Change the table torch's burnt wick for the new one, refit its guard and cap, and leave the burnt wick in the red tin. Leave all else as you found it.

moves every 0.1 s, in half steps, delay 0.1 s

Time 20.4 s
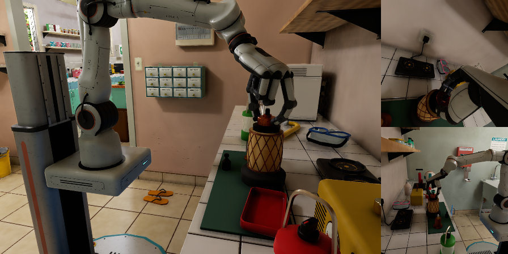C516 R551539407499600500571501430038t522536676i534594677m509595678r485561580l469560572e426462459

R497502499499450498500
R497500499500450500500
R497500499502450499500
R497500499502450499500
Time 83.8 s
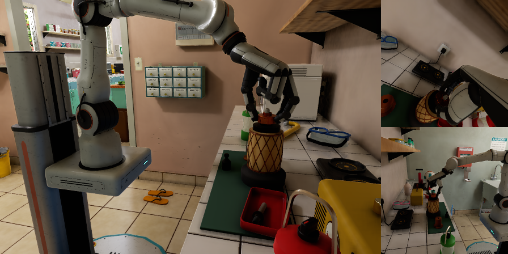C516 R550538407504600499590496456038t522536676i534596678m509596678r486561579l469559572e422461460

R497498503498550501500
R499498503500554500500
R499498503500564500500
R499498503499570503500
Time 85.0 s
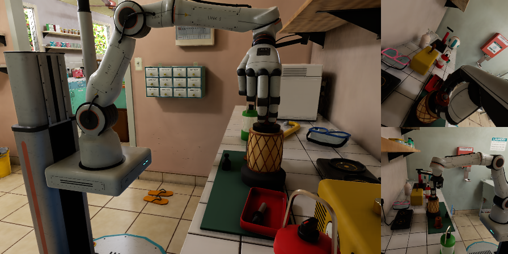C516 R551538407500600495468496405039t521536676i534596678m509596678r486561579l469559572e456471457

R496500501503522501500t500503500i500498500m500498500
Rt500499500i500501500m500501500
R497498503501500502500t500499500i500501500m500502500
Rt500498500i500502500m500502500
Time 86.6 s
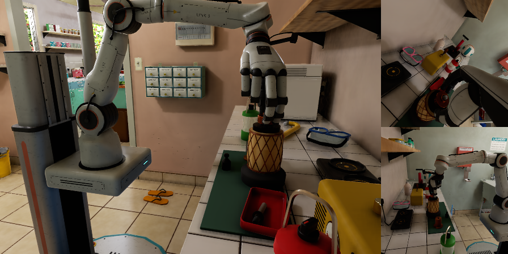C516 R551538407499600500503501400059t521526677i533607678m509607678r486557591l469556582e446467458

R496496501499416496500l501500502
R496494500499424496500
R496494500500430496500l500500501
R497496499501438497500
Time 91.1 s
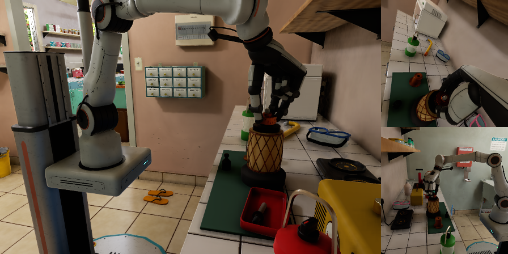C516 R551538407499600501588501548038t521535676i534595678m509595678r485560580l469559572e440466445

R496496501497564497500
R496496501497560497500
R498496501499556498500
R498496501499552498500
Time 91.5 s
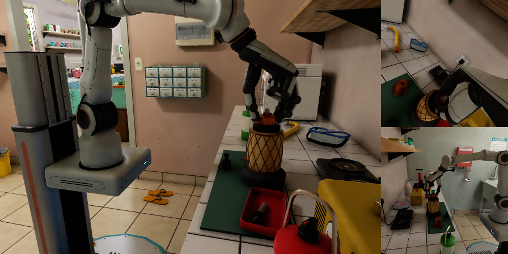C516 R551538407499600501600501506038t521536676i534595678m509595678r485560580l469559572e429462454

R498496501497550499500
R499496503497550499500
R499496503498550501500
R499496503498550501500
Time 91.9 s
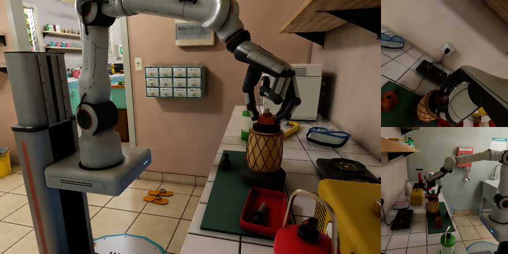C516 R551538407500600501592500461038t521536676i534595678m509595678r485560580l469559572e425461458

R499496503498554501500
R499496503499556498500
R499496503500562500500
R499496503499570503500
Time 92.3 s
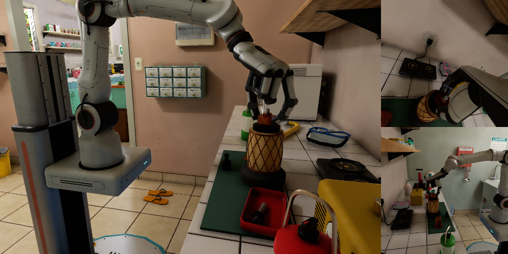C516 R551538407500600501573500432038t521536676i534595678m509595678r485560580l469559572e425461459

R499496503499574503500
R499496503498574501500
R498498501500574500500
R500496500501574502500
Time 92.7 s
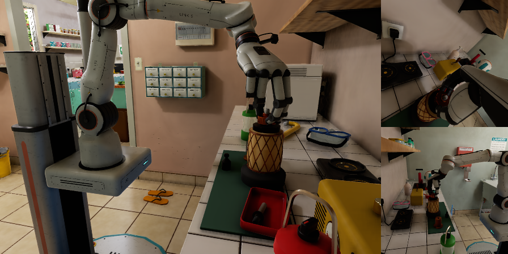C516 R550538407501600500521500402038t521536676i534595678m509595678r485560580l469559572e436464459

R500496500501574504500
R498498501501574502500
R498498501501564502500
R498498501501550502500t502515497i499492499m499491497r500501499
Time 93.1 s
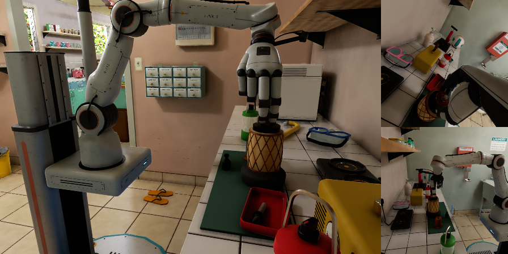C516 R550538407501600500465500406038t521536676i534595678m509595678r485560580l469559572e454470457

R500498500501528502500t501506499i500497499m500497499
R498498501501510502500t500499500i500501500m500501500r500499500
R498498501t500499500r500499500
Rt500498500i500502500m500501500
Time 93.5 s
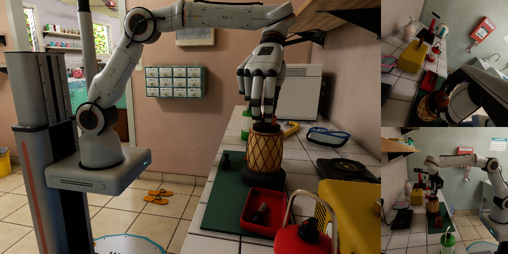C516 R550538407500600500444500417041t521534677i534596678m509596678r486560579l469559572e462475455

R498498501t500498500i500502500m500502500
Rt500497500i500503500m500503500
Rt500498500m500503500
Rr500500501l500500501
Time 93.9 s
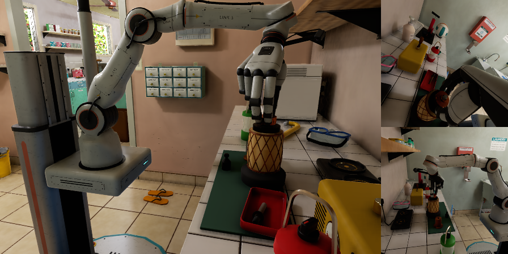C516 R551538407500600500444500417046t521532677i534599678m509599678r486559580l469559572e463475455

Rm500502500r500500505l500499502
R497498499500496500500t500499500i500502500m500502500r500499505l501497507
R497498499500476500500t500495500i500506500m500506499r500498510l502496506
R498496501500452500500l501498507
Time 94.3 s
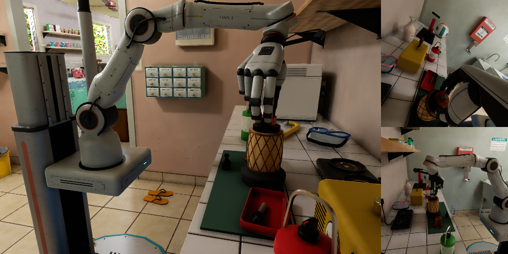C516 R551538407500600500445500417049t521531677i534601678m509602679r486559584l469558575e462475455

R496496501499432498500r500499506l501500505
R498496501499420498500r500500503l500501504
R498496501499414498500r500500502l500500503
R498496501499410498500
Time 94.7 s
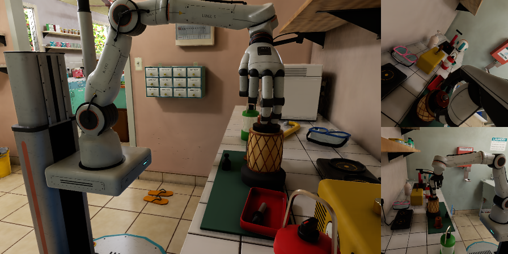C516 R551538407499600500489500401059t521526677i534606678m509607678r486557592l470556583e448467457

R496496501499414496500r500500501
R496496500500422496500
R496496500500430496500
R497496499500436496500
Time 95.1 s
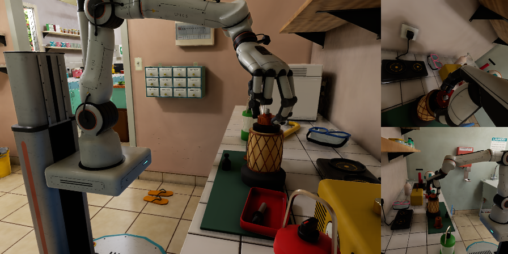C516 R551538407498600500552501414059t521526677i534606678m509607678r486557594l469556585e430462459

R497496499499442496500
R497496497499448498500
R497496497501452497500
R499498498501452497500
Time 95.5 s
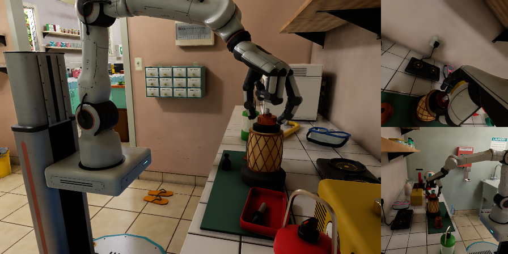C516 R550538407499600499584501446059t521526677i534607678m509607678r486557594l469556585e425461459

R497500499501450497500
R497500497502450499500
R499498496502448499500
R499496498501446497500
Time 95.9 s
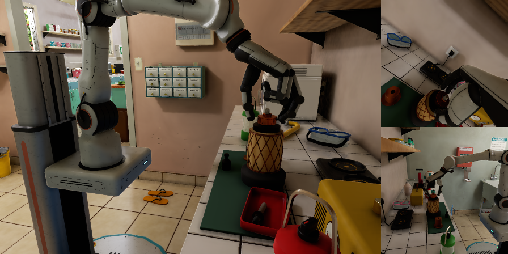C516 R550538407499600500598501481059t521526677i534607678m509607678r486557594l469556585e426462457

R500498500502444499500
R498500501500442500500
R499500498500434500500
R499498498503426501500
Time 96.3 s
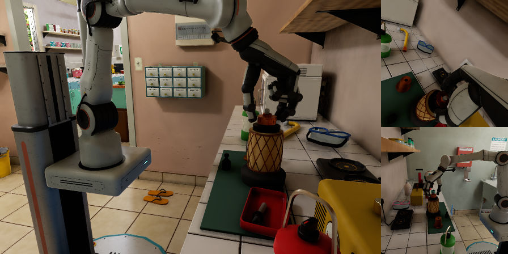C516 R551538407500600499597500524059t521526677i534607678m509607678r486557594l469556585e433463451

R499500498503422501500t500503500i500497500m500498500
R498502501503420501500i500499500m500499500
R498500501501418504500t501509499i499496499m500497499r500500498l501500498
R499500498501426504500t500501500i500499500m500500501r499500500l501500500
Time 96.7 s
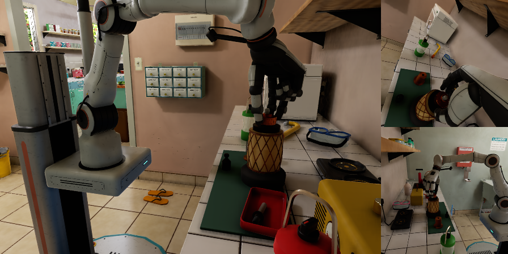C516 R551538407501600499567500574056t521528677i534605678m509606678r486557594l469556585e447470440

R498500501501434504500t500506499i500496500m500497500r500500499l501500499
R498500501501454504500t500500501i500499500m500499500r500500501l500500501
Rt500503500i500495500m500495500
R499498503503496503500t500503500i500496500
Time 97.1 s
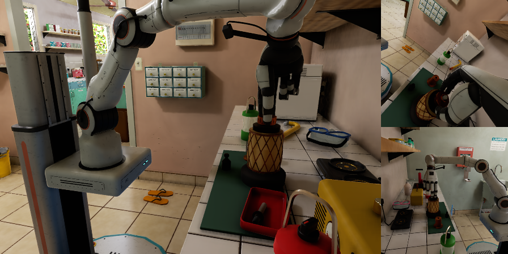C516 R551538407502600499526501597048t522533676i534601678m509603678r486557593l470556584e460480432

Rt500504500i500496500m500496500
Rt500499500i500496500m500495500
Ri500501500m500495500
Ri500501500m500495500
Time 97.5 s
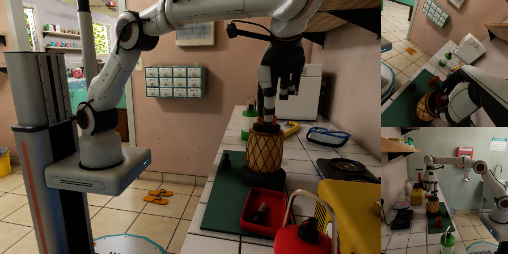C516 R551538407500600500524499597043t521534677i534597678m509598678r486557594l470556585e462482431

Rt501507499i500497499m500499499r500500499l500500499
Rt501516497i499493499m500496498r500500496l501501497
Rt502522495i499490498m499493497l501501496
Rm499492497r500500496l501501496
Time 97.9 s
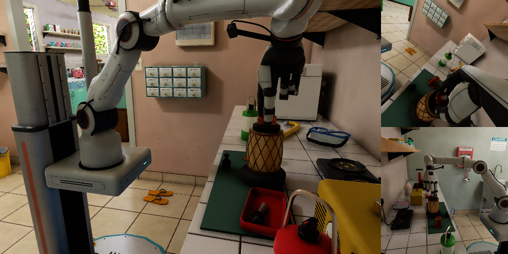C516 R551538407500600501524499597041t521534676i534596678m509596678r486557592l470556583e462482431

Ri499490498m500491497r500500496l501501496
Rr500500496
Rr500501496l500501497
Rr500501496l500501497
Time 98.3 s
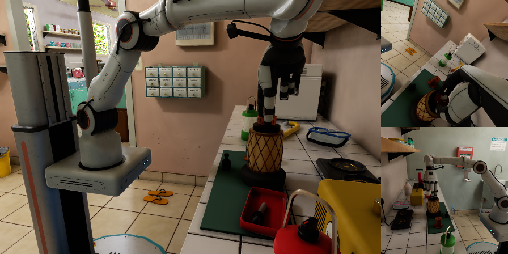C516 R551538407500600501524499597039t521535676i534596678m509596677r486557587l470557578e462482431

R498498501498512501500
R498498501500530500500r500501496l500501497
R498498501499550498500
R498498501499566498500
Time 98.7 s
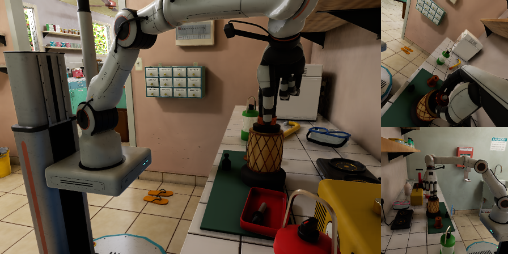C516 R551538407499600500534500594039t521535676i534596678m509596677r486558582l470559575e459479432

R496498501499572496500r499502499l500501499
R496498500499576496500
R497498499499576496500
R498498501499576496500r500502499
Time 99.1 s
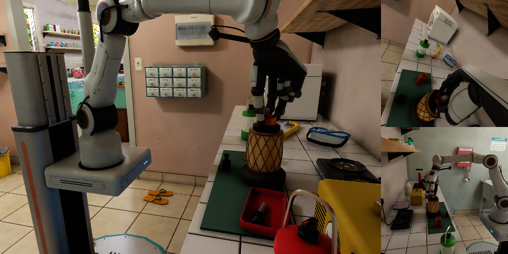C516 R551538407499600500572501569039t521535676i534595678m509596677r486559580l469560573e445469441

R496496501499570496500
R496496501497566497500
R498496501497562497500
R498496501497556497500
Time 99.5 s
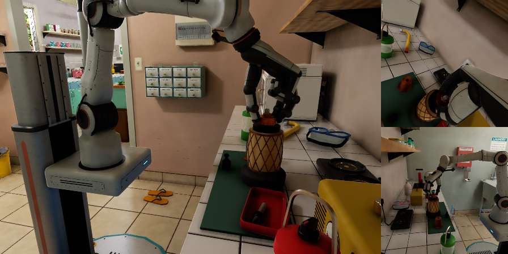C516 R551538407499600501599501514039t521535676i534596678m509596677r486561579l469560573e432463452

R498496501497552497500
R498496501497550499500
R498496501499550498500
R498496501497550499500
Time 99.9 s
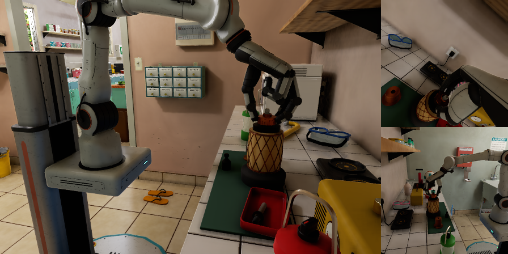C516 R550538407500600501596500473039t521536676i534596678m509596678r486561579l469560573e425462457

R499496503498550501500
R499496503498552501500
R500496500498554501500
R500496500498558501500
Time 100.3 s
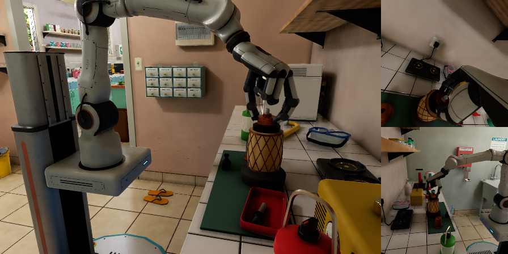C516 R550538407500600501578500438039t521536676i534596678m509596678r486561579l469560573e424461459

R498496501498568501500
R498496501498574501500
R500498500499574503500
R500498500501574502500
